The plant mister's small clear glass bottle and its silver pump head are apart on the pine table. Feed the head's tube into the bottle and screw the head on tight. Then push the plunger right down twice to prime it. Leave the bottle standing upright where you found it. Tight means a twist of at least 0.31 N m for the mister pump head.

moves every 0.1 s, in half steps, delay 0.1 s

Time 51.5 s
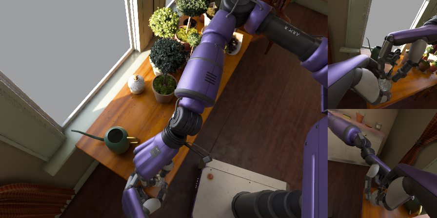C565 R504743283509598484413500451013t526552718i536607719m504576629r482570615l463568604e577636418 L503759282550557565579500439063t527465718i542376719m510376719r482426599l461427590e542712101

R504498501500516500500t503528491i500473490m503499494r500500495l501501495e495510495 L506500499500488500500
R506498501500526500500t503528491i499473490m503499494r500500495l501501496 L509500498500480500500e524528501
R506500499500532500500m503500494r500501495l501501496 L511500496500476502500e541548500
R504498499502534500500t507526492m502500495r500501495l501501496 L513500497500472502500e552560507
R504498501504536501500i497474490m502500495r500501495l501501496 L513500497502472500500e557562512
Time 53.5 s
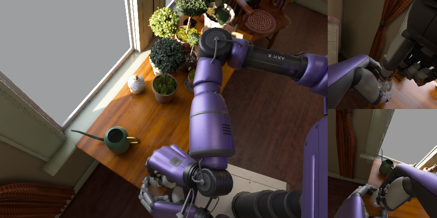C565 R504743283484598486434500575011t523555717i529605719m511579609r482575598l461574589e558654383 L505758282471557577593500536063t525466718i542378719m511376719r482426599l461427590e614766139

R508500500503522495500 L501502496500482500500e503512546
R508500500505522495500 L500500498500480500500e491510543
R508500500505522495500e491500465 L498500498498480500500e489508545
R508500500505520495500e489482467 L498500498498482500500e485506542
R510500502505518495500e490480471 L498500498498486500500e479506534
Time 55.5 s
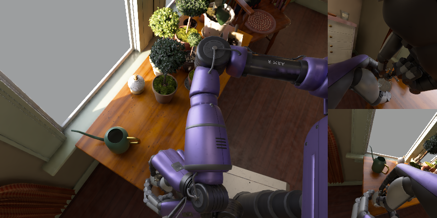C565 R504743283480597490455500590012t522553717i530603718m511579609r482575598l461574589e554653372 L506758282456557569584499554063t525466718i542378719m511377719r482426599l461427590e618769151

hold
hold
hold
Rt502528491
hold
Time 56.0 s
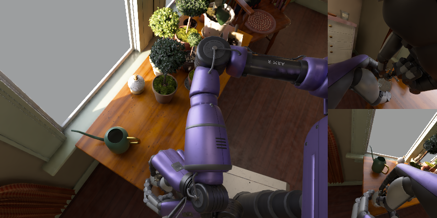C565 R504743283480597490455500590012t522553717i530603718m511579609r482575598l461574589e554653372 L506758282456557569584499554063t525466718i542378719m511377719r482426599l461427590e618769151

hold
hold
hold
hold
hold
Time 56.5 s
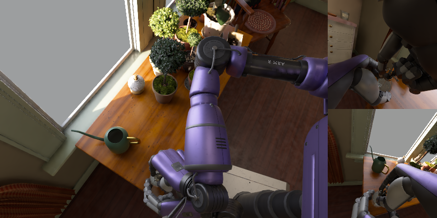C565 R504743283480597490456500590012t522553717i530603718m511579609r482575598l461574589e554653372 L506758282456557569584499554063t525466718i542378719m511377719r482426599l461427590e618769151

hold
hold
hold
Rt501528491 Lt503463492i498514497m500514496r500499499
hold
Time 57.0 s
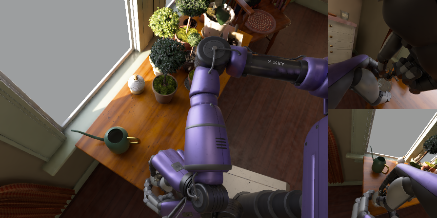C565 R504743283480597490456500590012t522553717i530603718m511579609r482575598l461574589e554653372 L506758282456557569584499554063t525466718i542378719m511377719r482425599l461427590e618769151

hold
hold
hold
hold
hold
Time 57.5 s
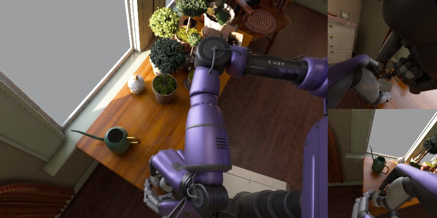C565 R504743283480597490456500590011t521553717i530603718m511579609r482575598l461574589e554653372 L506758282456557569584499554063t526467718i542379719m511377719r483425598l461427589e618769151

hold
hold
hold
hold
Lt503464492m500513496
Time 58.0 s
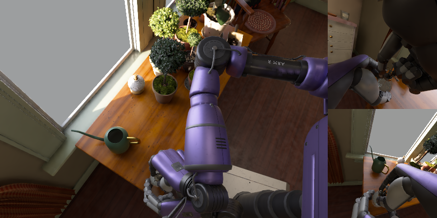C565 R504743283480597490456500590011t521553717i530603718m511579609r482575598l461574589e554653372 L506758282456557569584499554063t526467718i542379719m511377719r483425598l461427589e618769151

hold
hold
hold
Rt501528491
Lt503462492
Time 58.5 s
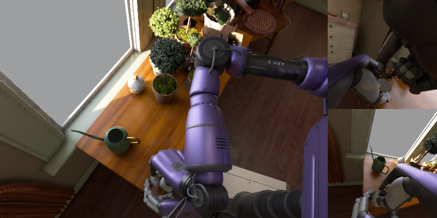C565 R504743283480597490456500590011t521553717i530603718m511579609r482575598l461574589e554653372 L506758282456557569584499554063t526467718i542379719m511378719r483425598l461427589e618769151

hold
hold
hold
hold
hold
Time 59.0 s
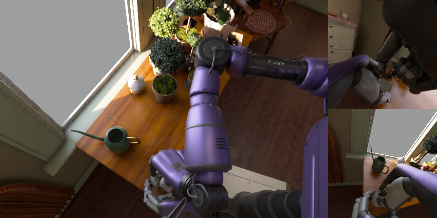C565 R504743283480597490456500590011t521553717i530603718m511579609r482575598l461574589e554653372 L506758282456557569584499554063t526467718i542379719m511378719r483425598l461427589e618769151

hold
hold
Rt500528491
R502498500500500500500
hold
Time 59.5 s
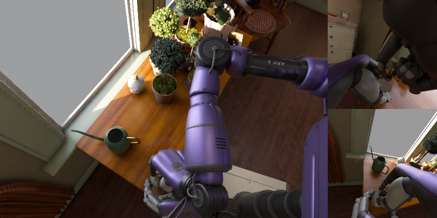C565 R504743283479597489456500590011t520554717i530603718m511579609r482575598l461574589e554653372 L506758282456557569584499554063t526467718i542379719m511378719r483425598l461427589e618769151

hold
hold
hold
R502498500500500500500
hold
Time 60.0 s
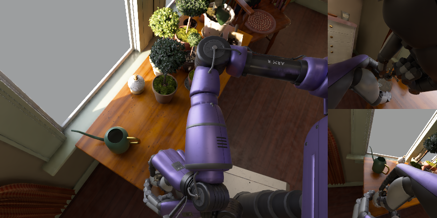C565 R503743283477597488456501590011t519554717i529602718m511579609r482575598l461574589e554653373 L506758282456557569584499554063t526467718i542379719m511378719r483425598l461427589e618769152

hold
hold
Rt503525493i503477492r501500500l499500500
Rt501511498i501490497
Rt500499500i500501500
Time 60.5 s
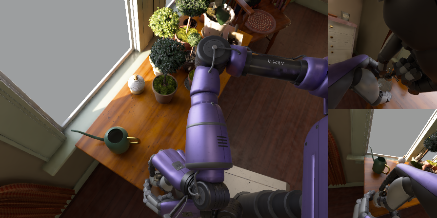C565 R503743283476596487456501590011t519554717i529602718m511579609r483575598l461574589e555653374 L505758282455557569584500555063t526467718i542379719m511378719r483425598l461427589e618769152

Rt500499500i500502500
Rt499498499i499503499 L500498498500500500500
Rt499497499i499503499 L500498498
Rt502493500i498510500m500497505r500497504l501497504
Rt506493501i498512501m500495508r500498507l500499506
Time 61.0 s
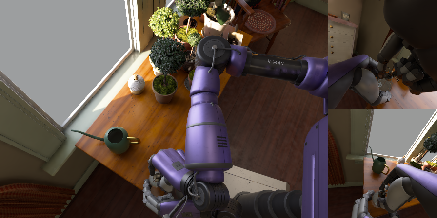C565 R503743283477597488456501590018t518549716i528608718m512579609r483575598l460574589e554653374 L505758282455557569584500555063t526466718i542378719m511377719r483425598l461427589e618769151

Rt506497501m500500510r500494508l501498506
Rt504501501i499503501m500500507r500498510l502496506
Rt502502500m500500504r500499508l502497506
Rm499500504r499501506l501500505
Rm499500504r499500504l501501505
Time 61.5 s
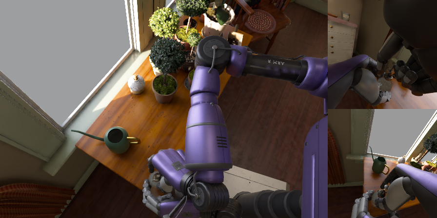C565 R503743283478597488456501590025t525546717i526619720m512575621r484571612l462568599e554653373 L505758282455558569584500555063t526466718i542377719m511376719r483425598l461427589e618769152

Rt501500500m500500504r499500503l501500503
Rm500500504 Lt502465493
Rm500500504r500500501l501499502
Rm500500504
Rm500501503
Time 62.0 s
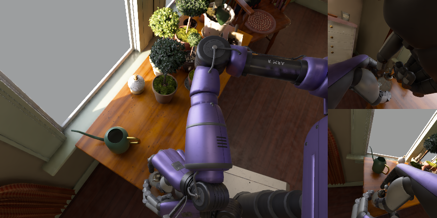C565 R503743283478597488456501590025t526546717i526619720m511575627r483570616l463568604e554653373 L505758282455558569584500555063t526465718i542377719m511376719r483425598l461427589e618769152

Rm499501503
hold
hold
hold
Rm500501500
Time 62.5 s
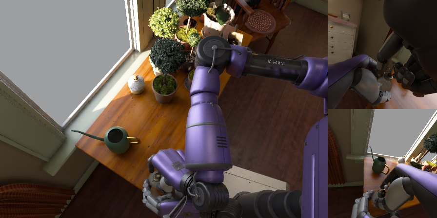C565 R503743283478597488456501590025t526546717i527619720m511575630r483570616l463568605e554653373 L505758282455558569584500555063t526465718i542377719m511376719r483425598l461427589e618769152

Ri500499500
Rm499501500
hold
Ri500499499
Ri500499499
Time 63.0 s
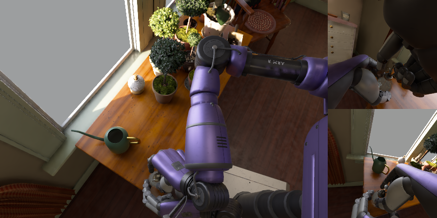C565 R503743283478597488456501590025t526546717i527619720m510576629r483570616l463568605e554653373 L505758282455558569584500555063t526465718i542377719m511376719r483425598l461427589e618769152

Ri501500500m499500501
hold
hold
Rm499500500
Ri500499500
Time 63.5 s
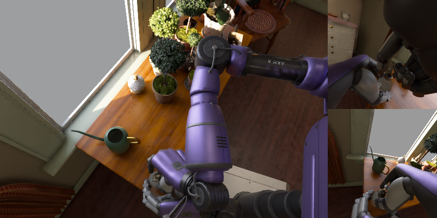C565 R503743283478597488456501590025t526546717i529619720m509576630r483570616l463568605e554653373 L505758282455558569584500555063t526465718i542377719m511376719r483425598l461427589e618769152

Rm498500500
Ri501500500
Ri501500500m498500500
Ri501500500
Ri501500500m498500500
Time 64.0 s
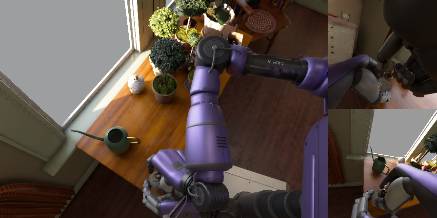C565 R503743283478597488456501590025t526546717i531618720m507576630r483570616l463568605e554653373 L505758282455558569584500555063t526465718i542377719m511376719r483425598l461427589e618769152

Ri501500500
Ri501501500
Rm499500500
Ri500501500m498500500
Ri501500500
